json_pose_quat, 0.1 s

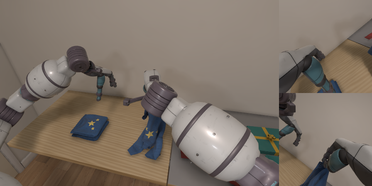R 784 -82 361, 52 22 -82, 77 30 57, 0, tips 19 54 151, 30 67 154, 5 68 154. L 807 181 285, 0 0 -100, -100 0 0, 119, tips 22 14 152, 30 -130 154, 6 -130 154. Camera 226 -301 752, 75 37 -56, 42 -91 -4
{"right": {"position": [0.784, -0.082, 0.361], "rotation": [0.161, 0.537, 0.789, 0.251], "gripper": 0.000, "thumb": [0.019, 0.054, 0.151], "index": [0.030, 0.067, 0.154], "middle": [0.005, 0.068, 0.154]}, "left": {"position": [0.807, 0.181, 0.285], "rotation": [0.000, 0.707, -0.707, 0.000], "gripper": 0.119, "thumb": [0.022, 0.014, 0.152], "index": [0.030, -0.130, 0.154], "middle": [0.006, -0.130, 0.154]}}

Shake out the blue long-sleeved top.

{"right": {"position": [0.795, -0.084, 0.395], "rotation": [0.171, 0.526, 0.790, 0.264], "thumb": [0.026, 0.084, 0.136], "index": [0.029, 0.044, 0.143], "middle": [0.007, 0.055, 0.148]}, "left": {"position": [0.807, 0.182, 0.285]}}
